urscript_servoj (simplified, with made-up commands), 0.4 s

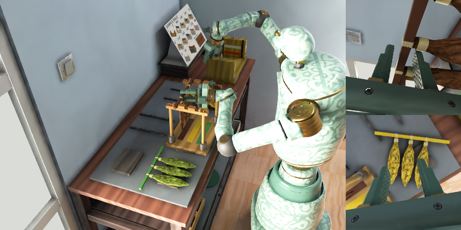R joints 139 59 -113 111 127 -111 119, 510 -334 293, 29 -20 -94, -57 -82 0, 42. L joints 73 9 -79 105 11 -114 25, 600 -14 262, 100 5 0, 0 1 -100, 30. Torso joints 258. Base. Camera 369 1296 1156, 17 -78 -60, -98 -18 -5
right: servoj([2.4322, 1.0221, -1.9639, 1.9446, 2.2162, -1.9307, 2.0807])
right: rq_move(157)
left: servoj([1.2767, 0.1525, -1.3811, 1.8286, 0.1927, -1.9894, 0.4367])
left: rq_move(186)
set_torso([0.258])
set_base([0.000, 0.000, 0.0000])

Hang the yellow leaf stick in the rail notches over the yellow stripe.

right: servoj([2.3701, 1.0331, -1.9444, 1.9142, 2.1699, -1.8910, 1.9758])
right: rq_move(185)
left: servoj([1.2444, 0.1473, -1.3738, 1.8859, 0.1954, -2.0552, 0.4362])
